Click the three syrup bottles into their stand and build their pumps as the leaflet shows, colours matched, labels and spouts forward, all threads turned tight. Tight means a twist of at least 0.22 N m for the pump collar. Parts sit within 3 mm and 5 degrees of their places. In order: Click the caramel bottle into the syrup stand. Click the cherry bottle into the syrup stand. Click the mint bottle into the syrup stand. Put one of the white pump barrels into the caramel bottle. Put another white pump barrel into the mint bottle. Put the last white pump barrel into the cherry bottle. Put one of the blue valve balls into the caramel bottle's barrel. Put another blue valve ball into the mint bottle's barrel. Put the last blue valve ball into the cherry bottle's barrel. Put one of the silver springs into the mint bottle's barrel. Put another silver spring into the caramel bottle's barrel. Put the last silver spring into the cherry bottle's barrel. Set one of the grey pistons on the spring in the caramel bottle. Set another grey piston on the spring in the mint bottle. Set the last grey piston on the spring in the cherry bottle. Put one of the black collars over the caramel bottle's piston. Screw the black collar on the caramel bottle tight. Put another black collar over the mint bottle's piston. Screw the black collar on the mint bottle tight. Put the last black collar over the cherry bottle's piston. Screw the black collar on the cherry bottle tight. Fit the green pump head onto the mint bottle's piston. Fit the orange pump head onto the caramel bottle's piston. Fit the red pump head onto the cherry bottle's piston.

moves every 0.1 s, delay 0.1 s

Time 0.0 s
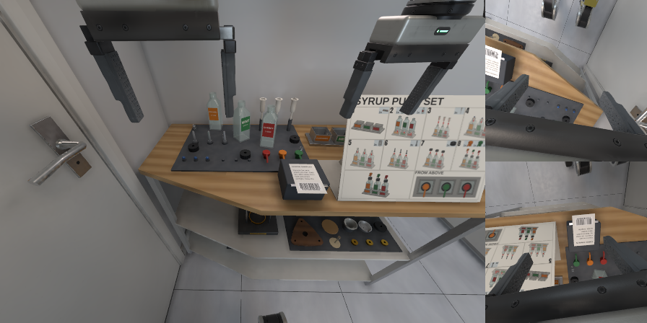C540 R559531321500600500401500487110e606484266 L480524303500600500401500487110e416481272 E493540

hold
R500498500 L500498500
R500493500e500493500 L500493500e500493500
R500486500e500485500 L500486500e500485500
R500480500e500480500 L500480500e500480500
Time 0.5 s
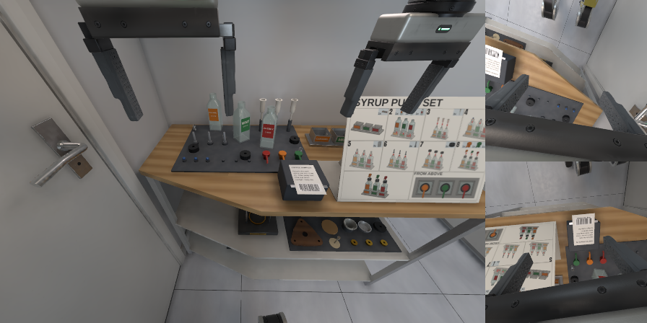C540 R559530321500600500401500487110e605485266 L480523303500600500401500487110e416482272 E493540

R500476500e499478500 L500476500e501479500
R500475500e499478500 L500475500e501478499
R500477500e500479500 L500478500e501479500
R500480500e500480500 L500480500e500480500
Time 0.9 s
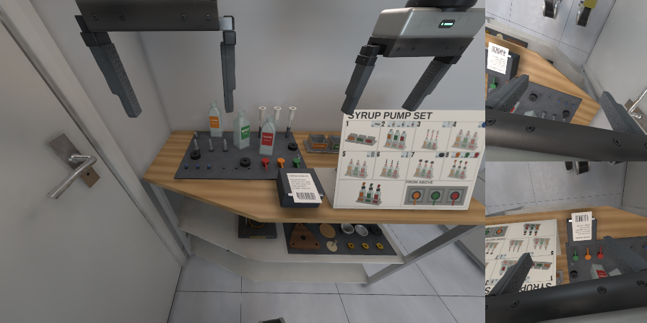C540 R559529321500600500401500487110e605484266 L480522303500600500401500487110e416481272 E493540

R500481500e500480500 L500481500e500480500
R500481500e500480500 L500481500e500480500
R500480500e500480500 L500479500e500480500
R500481500e500480500 L500480500e500480500
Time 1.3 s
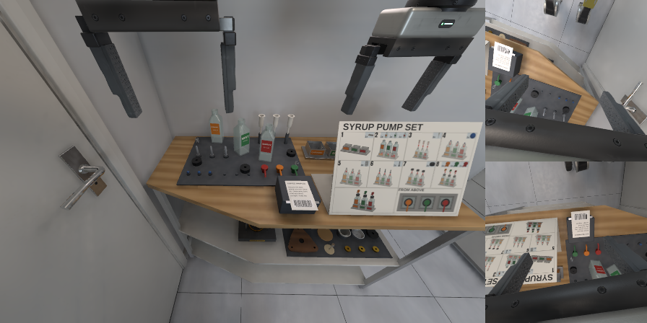C540 R559529321500600500401500487110e605484266 L480522303500600500401500487110e416481272 E493540

R500480500e500480500 L500480500e500480500
R500480500e500480500 L500481500e499480500
R500481500e501480500 L500482500e499480500
R500486500e502482501 L500486500e498481501
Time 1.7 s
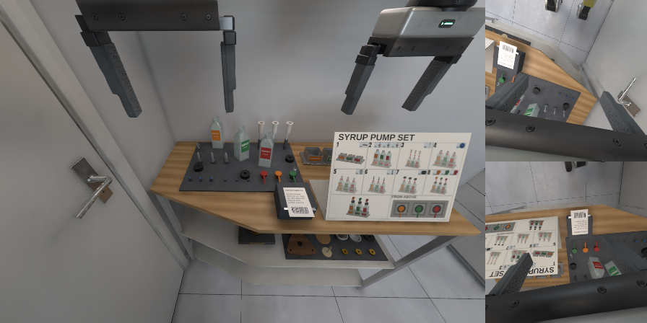C540 R559529321500600500401500487110e605485266 L480522303500600500401500487110e416482272 E493540

R500492500e502488501 L500491500e499488501
L500497500
hold
hold
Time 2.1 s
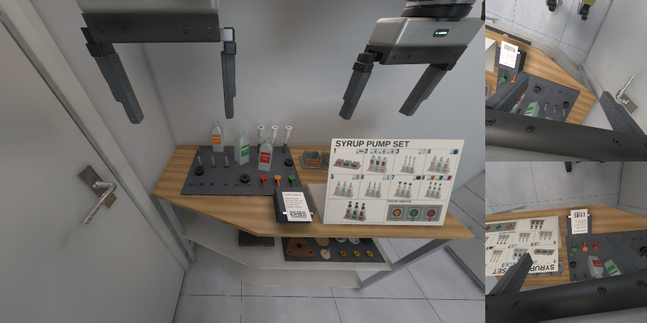C540 R559531321500600500401500487110e606484266 L480524303500600500401500487110e415481272 E493540

hold
hold
B500500498
B502500491
B505500479
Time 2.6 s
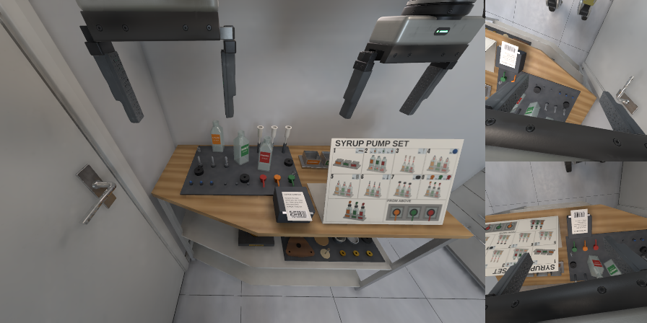C540 R559531321500600500401500487110e606484266 L480524303500600500401500487110e416481272 E493540

B507500467
L501500501 B509500457
R501500499 B512499449
R501500499 B514499441
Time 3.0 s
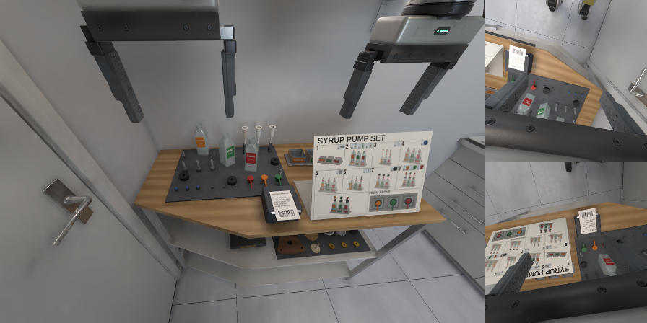C540 R560531321500600500401500487110e606484266 L480524303500600500401500487110e416481273 E493540

L501500501 B515499434
B515499428
B516499425
B517499424
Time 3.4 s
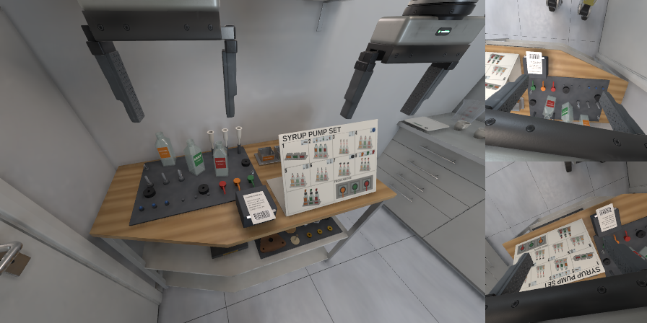C540 R560531320500600500401500487110e605485268 L480524303500600500401500487110e414481269 E493540

R501500500 B517499424
B516499426
B515499430
B514499436
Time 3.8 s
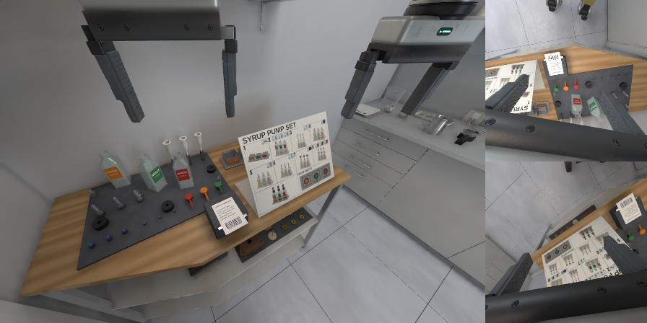C540 R560531320500600500401500487110e606485265 L480524303500600500401500487110e416481272 E493540

R499500500 B512499443
B511499451
B509500460
R499499500 B506500470
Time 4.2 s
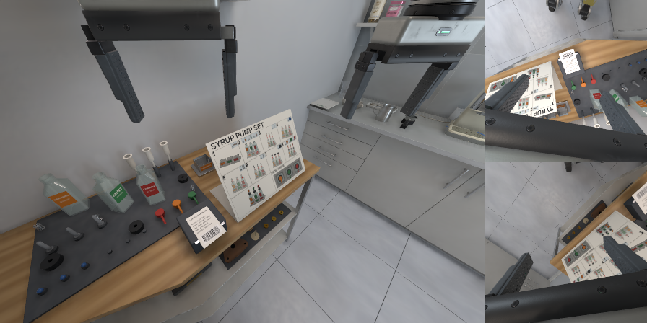C540 R560531320500600500401500487110e606485265 L480524303500600500401500487110e416481272 E493540

B504500482
L499500499 B502500493
R499500501
hold
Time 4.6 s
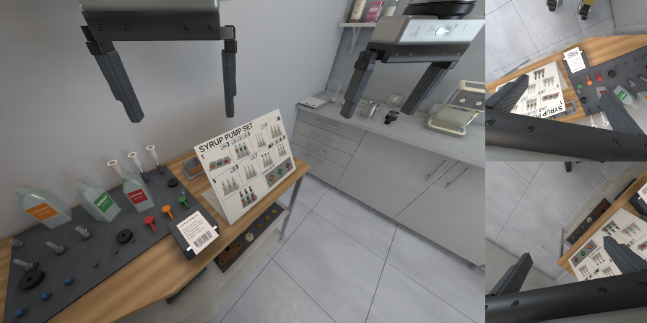C540 R559531321500600500401500487110e606484266 L480524303500600500401500487110e416481272 E493540

hold
L500500500
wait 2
E502500
E517500
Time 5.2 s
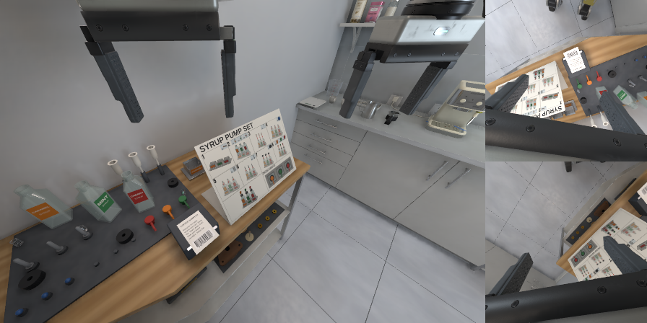C540 R560531321500600500401500488110e606484266 L480524303500600500401500487110e416481272 E493540

E546499
E580498
E609498
E626498
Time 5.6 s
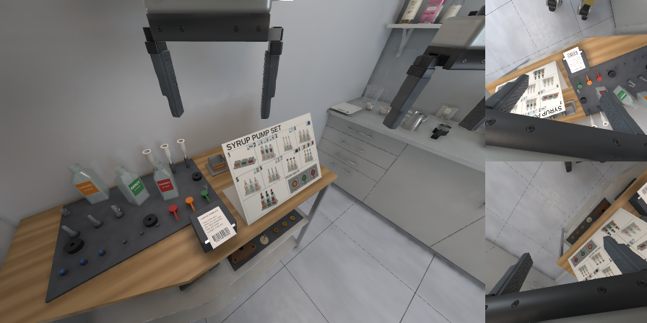C540 R583531300500600500401500516110e611484234 L501524305500600500401500516110e431482295 E509540

E629498
E616498
E589498
E554499
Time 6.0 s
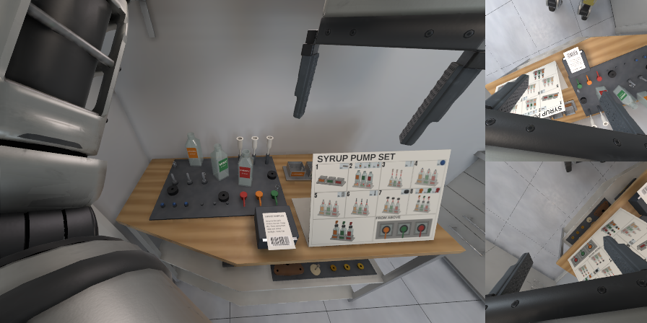C540 R607531249500600500422500563110e599485178 L539524294500600500422500563110e472482320 E539540

hold
hold
hold
hold
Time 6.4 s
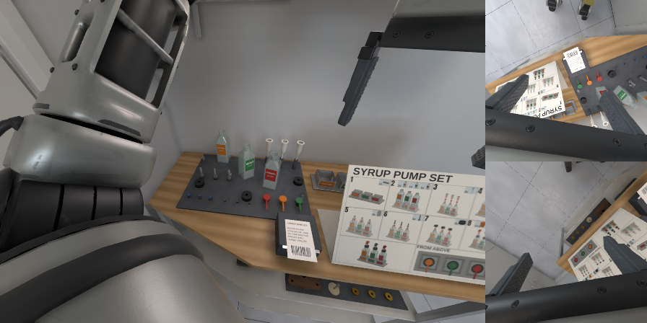C539 R608531239500600500428500570110e594485169 L544524291500600500428500570110e480482322 E544540

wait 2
L496504507500499500500
L491508516501498499474
L484514528502497498500
L478519538502496498500
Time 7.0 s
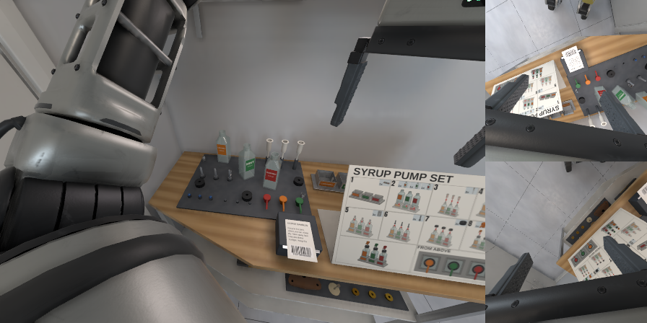C539 R608531239500600500428500570110e594485169 L541527296501600501427500568089e475485326 E544540

L476521542502495498500e465517519
L476522543502495499500e464517515
L476522542502495499500
L475522542503495498500
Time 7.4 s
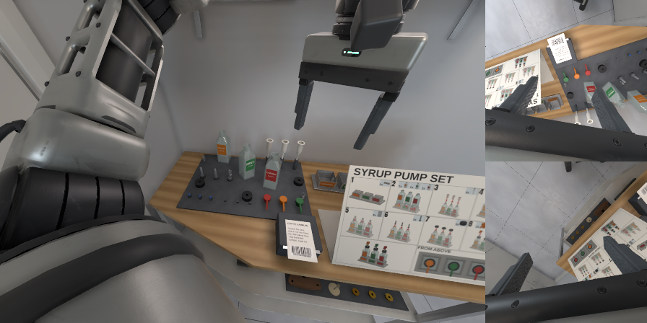C539 R608531239500600500428500570110e594485169 L532535312503600504423500563084e463491332 E544540

L475522543503495498500
L475521543503495499500
L475521543503494499500e469521503
L476522543503494499500e470520501
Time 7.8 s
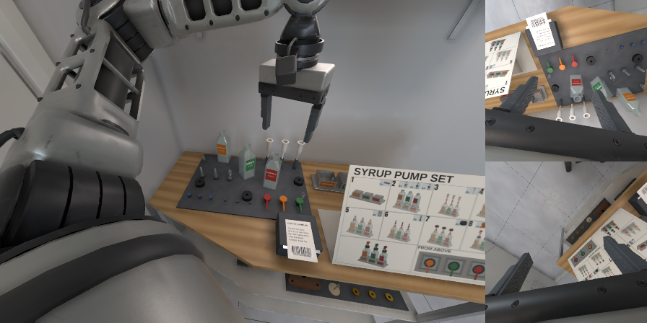C539 R608531239500600500428500570110e594485169 L520546333506599508417500556084e444504337 E544540

L476522543503495498500e473522500
L476522543503495498500e474521498
L475522543503495499500
L475521543503495499500
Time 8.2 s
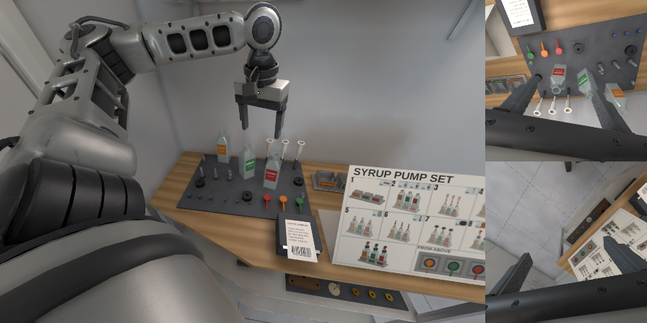C539 R608531239500600500428500570110e594485169 L509556352508599513413501549084e432513336 E544540

L476521543503495499500
L475522543503495499500
L475522542503495499500
L475521542504495499500
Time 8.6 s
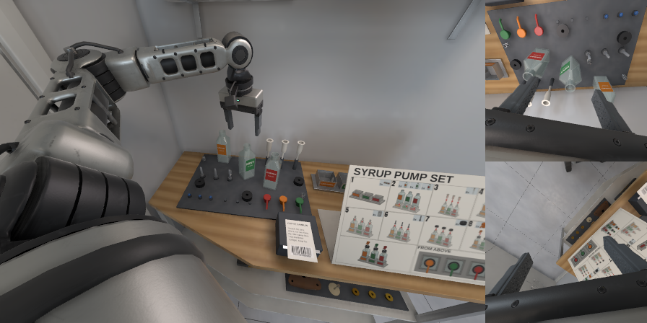C539 R608531239500600500428500570110e594485169 L499565369508598517410500543084e427519335 E544540

L476521543504495499500
L476522543503494498500
L475522543503494498500e501502501
L475521543504495499500
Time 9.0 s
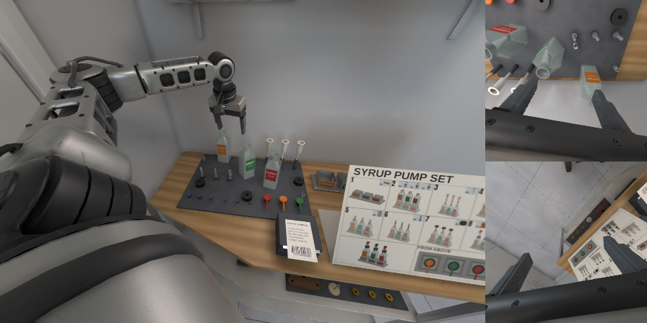C539 R608531239500600500428500570110e594485169 L486576391509597522406500535084e424524334 E544540

L477519543504495499500
L478520540503495499500
L485514529
L492508517502498499500
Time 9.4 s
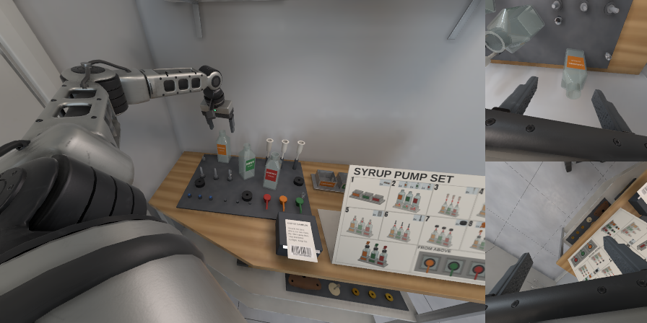C539 R608531239500600500428500570110e594485169 L475585408508596527404500528084e428525337 E544540

L497503509
L498502505501499500500
L499501503
hold
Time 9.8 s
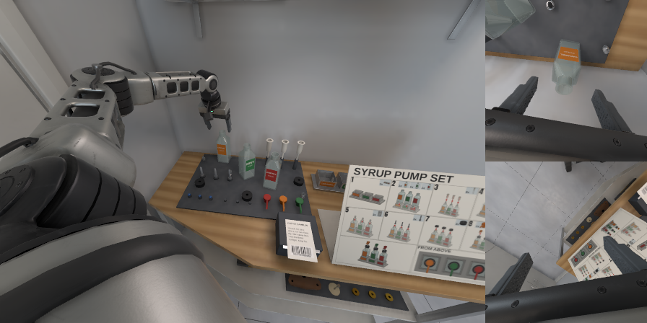C539 R608531239500600500428500570110e594485169 L474587412508596528404500527084e429525337 E544540

hold
hold
L501506502500499500500
L502513504500498500500
L503523507500497500500
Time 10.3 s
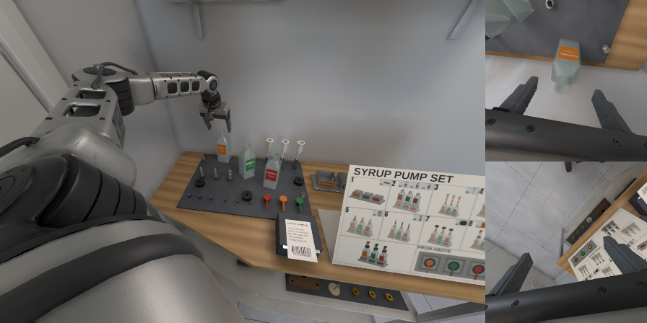C539 R608531239500600500428500570110e594485169 L474589413507596529403500525084e431526338 E544540

L505531510500497500500
L504531510500497500500
L503528509e517508506
L502524507e515507505
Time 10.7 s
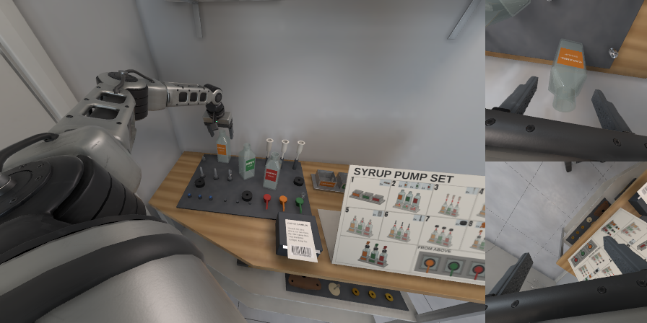C539 R608531239500600500428500570110e594485169 L475600417506596528402500522084e437529340 E544540

L501520506e513508505
L501515505
L501509503
L500504501
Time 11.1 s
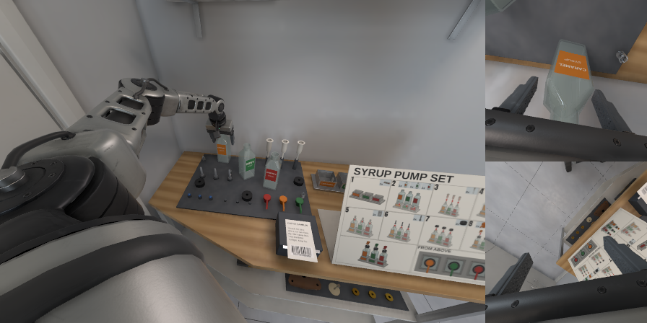C539 R608531239500600500428500570110e594485169 L476609419506596529402500521084e443532342 E544540

hold
hold
L500500500500500500468
hold
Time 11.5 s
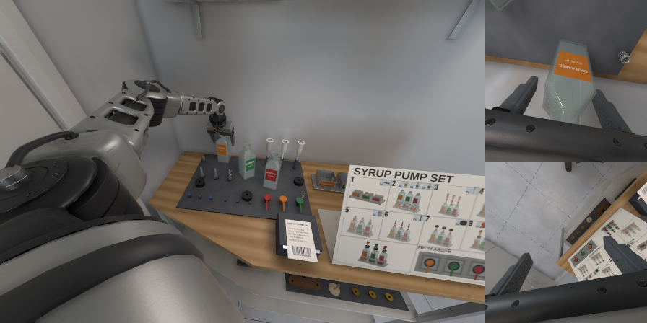C539 R608531239500600500428500570110e594485169 L476610420506596529402500521072e443533343 E544540

hold
hold
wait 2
L500493500500500500490
L500484499
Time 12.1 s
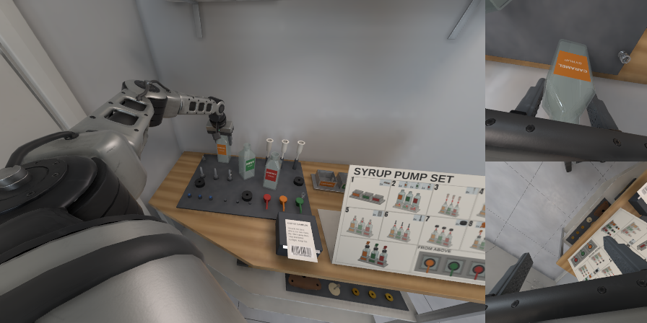C539 R608531239500600500428500570110e594485169 L476609420506596529402500521059e443532342 E544540

L500470498
L500460496
L500453493
L499453490e484481493
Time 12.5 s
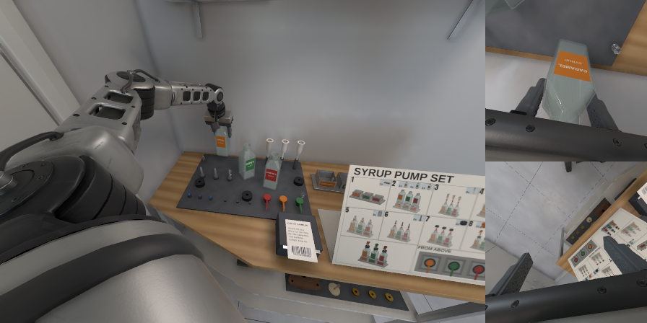C539 R608531239500600500428500570110e594485169 L476596418506596529402500521059e439528341 E544540

L499453488e485483493
L499454487
L499456487
L499459489
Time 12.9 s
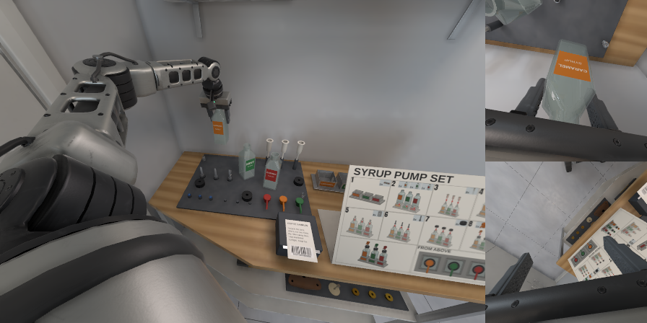C539 R608531239500600500428500570110e594485169 L475573412506596529402500521059e430521337 E544540

L500470492
L500483495
L500492497
L500495499
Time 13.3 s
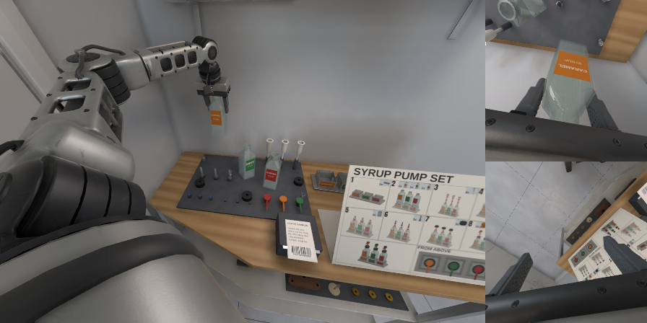C539 R608531239500600500428500570110e594485169 L475564410506596529402500521059e429520336 E544540

L501496500
hold
hold
hold
B500500498
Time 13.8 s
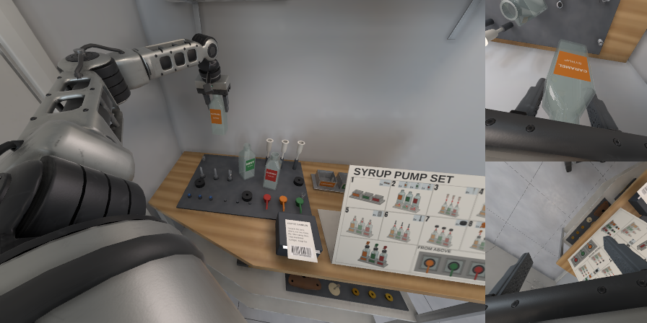C539 R608531239500600500428500570110e594485169 L475563410506596529402500521059e429519336 E544540

B500500491
L500499499 B500500481
L500499499 B500500471
L501499499 B500500462
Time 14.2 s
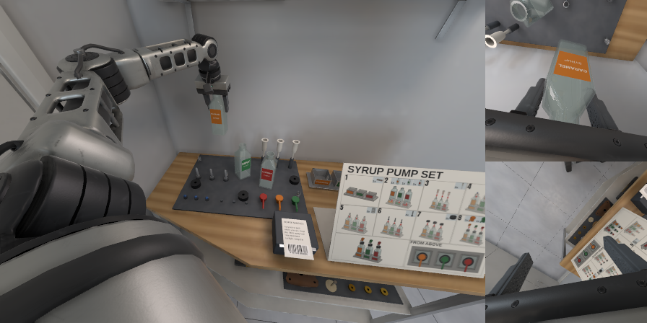C539 R608531239500600500428500570110e594485169 L475564410506596529402500521059e429519336 E544540

R500500499 L502499500 B500500454
B500500446
B500500439
R501500499 L501499499 B500500434
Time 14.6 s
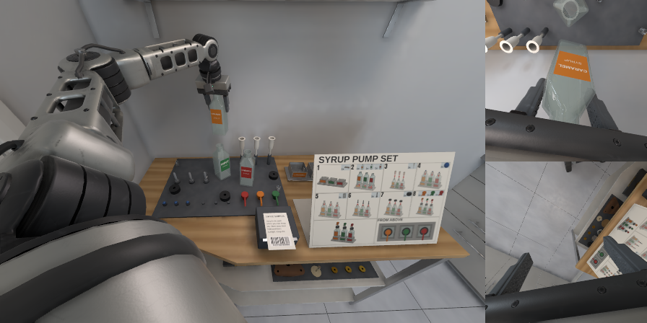C539 R608531239500600500428500570110e594485169 L475564410506596529402500521059e429519336 E544540

B500500429
R500500499 B500500425
B500500423
R500500499 B500500422
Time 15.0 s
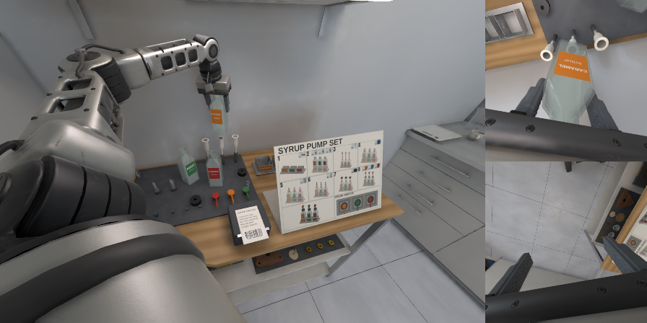C539 R608531239500600500428500570110e594485169 L476564410506596529402500521059e430519336 E544540

B500500422
B500500424
B500500427
B500500430
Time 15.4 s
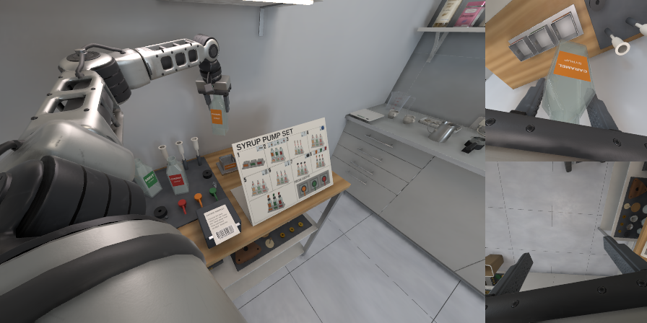C539 R608531239500600500428500570110e595485171 L476564410506596529402500521059e426519335 E544540

B500500435
B500500442
B500500449
L499499500 B500500457
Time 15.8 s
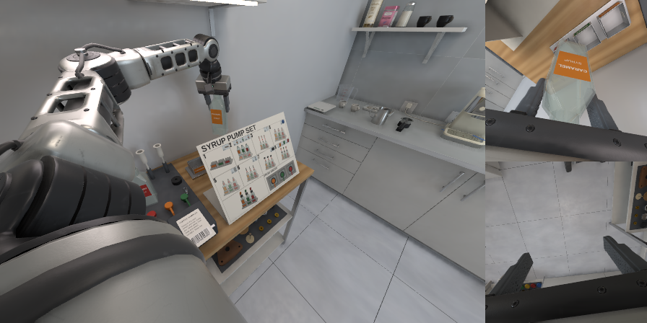C539 R608531239500600500428500570110e594485169 L476564410506596529402500521059e429519336 E544540

R500500501 B500500466
L499499500 B500500475
L498499500 B500500484
R499500501 L498499499
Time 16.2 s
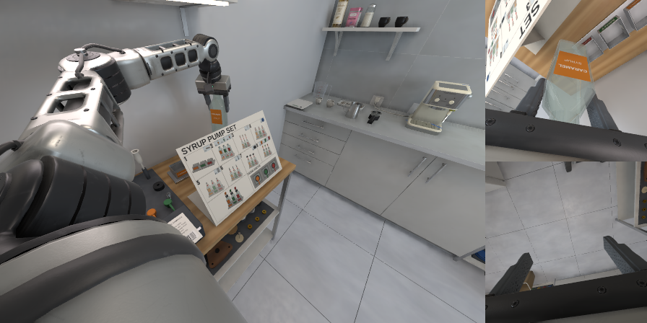C539 R608531239500600500428500570110e594485169 L475564410506596529402500521059e429519336 E544540

B505500499
B514500500
B525500500
B535500500
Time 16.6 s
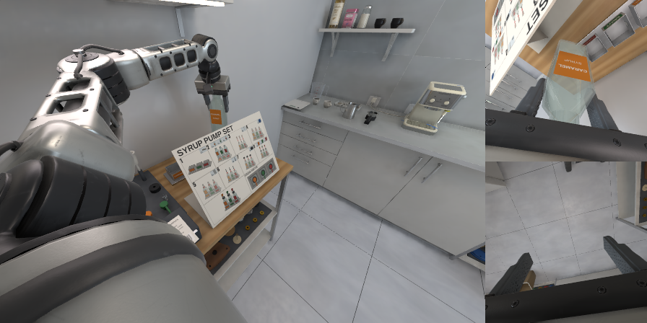C539 R608531240500600500428500570110e593485169 L475563410507595529402500521059e429520336 E544540

B544500499
B551500499
B556500499
B561500499
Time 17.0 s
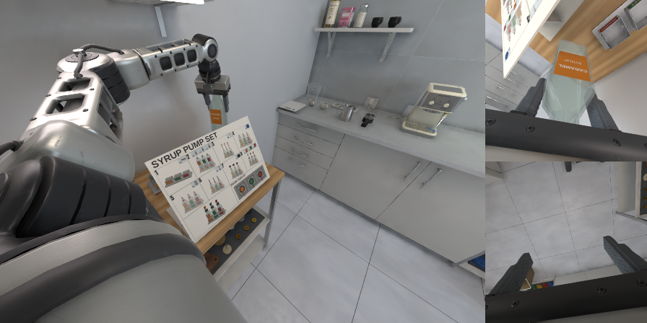C539 R608531239500600500428500570110e594485169 L475564410506596529402500521059e429520336 E544540

B564500499
B565500500
L500499500 B565500500
B564500499
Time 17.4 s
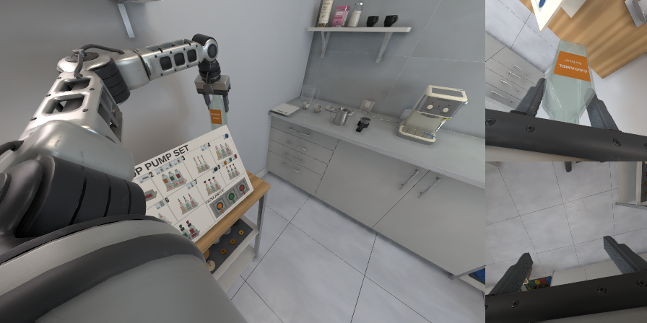C539 R608531240500600500428500570110e594485169 L475564410506596529402500521059e429519336 E544540

B561500499
R500500499 B556500499
B549500500
B541500500
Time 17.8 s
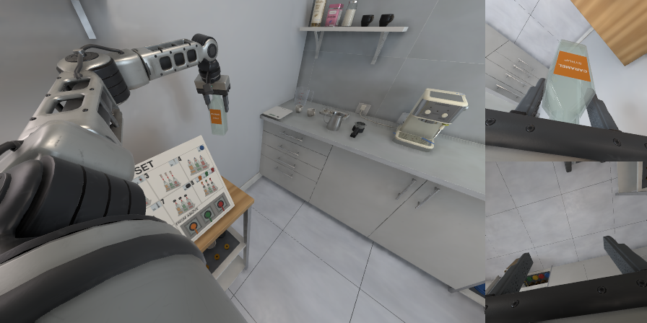C540 R608531239500600500428500570110e593485169 L475564410506596529402500521059e429519336 E544540

B533500500
B524500499
B514500499
B505500501
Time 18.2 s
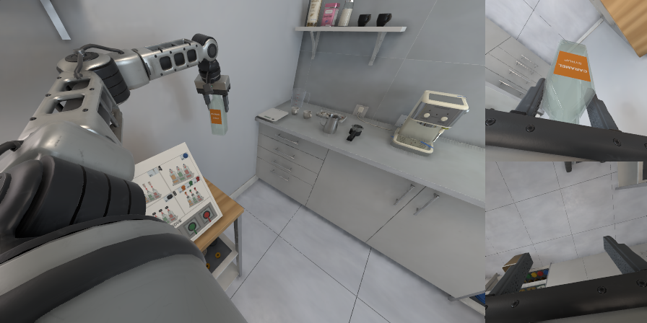C540 R608531239500600500428500570110e593485169 L475564410506596529402500521059e429519336 E544540

B500500506
B499500514
B500500523
R500500501 L499500501 B501500531
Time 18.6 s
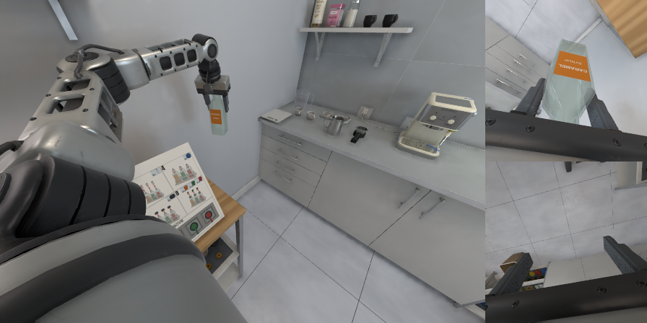C539 R608531239500600500428500570110e593485168 L475563410506596529402500521059e430520337 E544540

R500500501 B501500539
B500500547
L499499499 B500500554
B500500560
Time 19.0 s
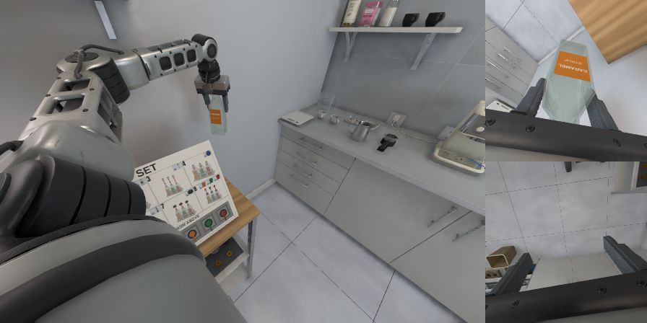C539 R608531240500600500428500570110e594485169 L475564410506596529402500521059e429520336 E544540

B500500565
R500500501 L500499500500499500500 B500500570
L499499500 B500500574
B500500577
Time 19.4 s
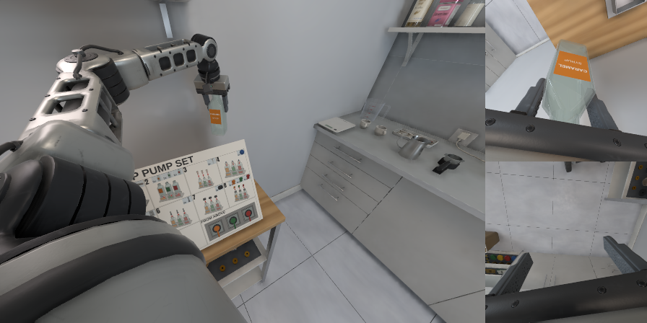C539 R608531240500600500428500570110e592484167 L474564410506596529402500520059e432520338 E544540

B500500578
B500500579
B500500580
B500500579
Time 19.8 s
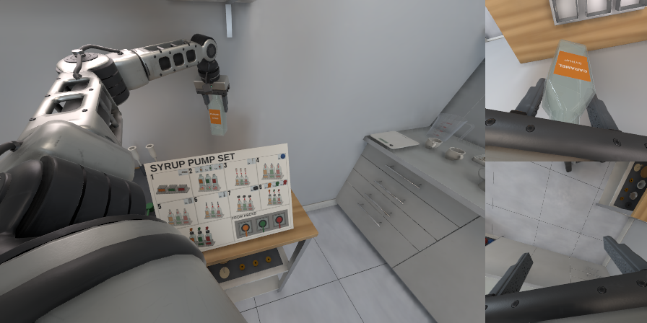C539 R608531240500600500428500570110e594484170 L474564410506596529402500520059e429520336 E544540

B500500577
B500500574
B500500571
B500500566
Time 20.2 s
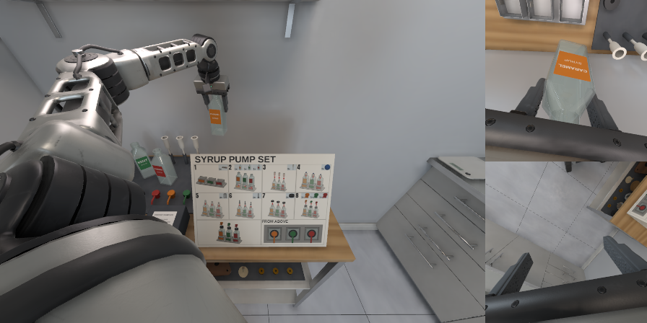C539 R608531240500600500428500570110e592484167 L474564410506596529402500520059e432520338 E544540

R500500499 B500500560
B500500554
R500500499 L501499499 B500500548
B500500540
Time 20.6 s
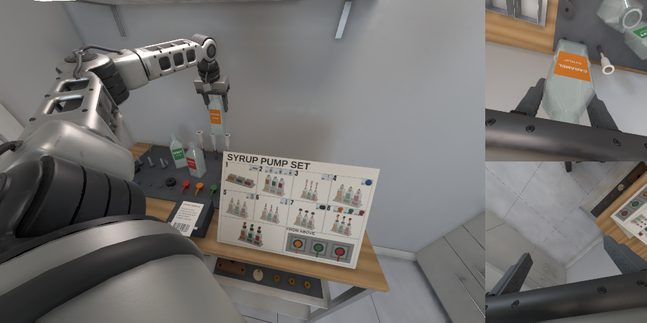C539 R608531240500600500428500570110e594484170 L474564410506596529402500520059e429520336 E544540

R500500499 L501499500 B500500532
B500500524
B500500516
R501500499 L502498499500501500500 B500500507
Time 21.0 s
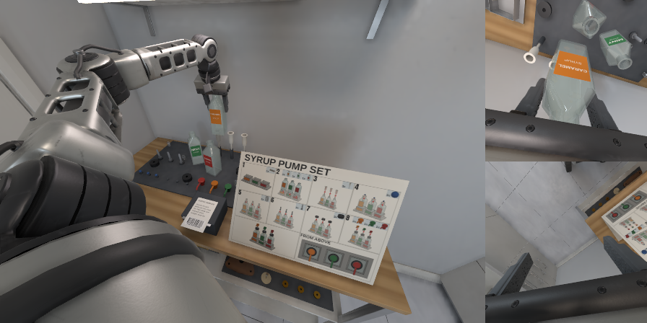C539 R608531240500600500428500570110e593485169 L475564410506596529402500520059e430520336 E544540

hold
hold
hold
hold
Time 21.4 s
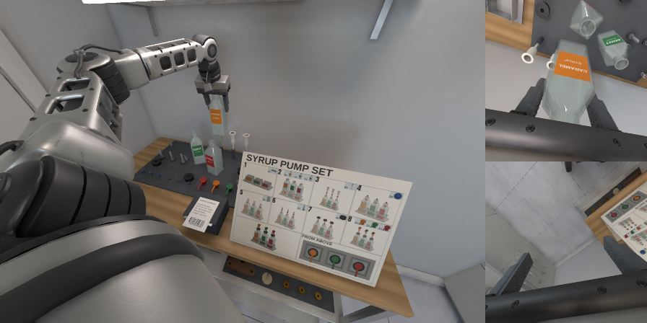C539 R608531239500600500428500570110e594485169 L475563410506596529402500521059e429520336 E544540

L507502497
L517505494500501500500
L529509491
L538515488500502500500
